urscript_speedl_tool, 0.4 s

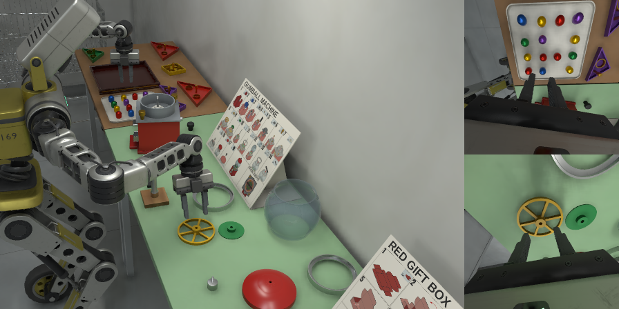R -57 953 1150, 12 95 -28, 93 -1 37, 48. L -386 867 1875, 0 100 0, 99 0 13, 26. Base. Camera 1024, 3 54 84, 100 -5 0

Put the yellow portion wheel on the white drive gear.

speedl(in_tool([-0.022, 0.001, 0.009, 0.00, 0.69, 0.02]), a=5) # right
rq_move(144) # right
speedl(in_tool([0.000, 0.000, 0.000, 0.00, 0.00, 0.00]), a=5) # left
rq_move(194) # left
set_base([0.000, 0.000, 0.000])
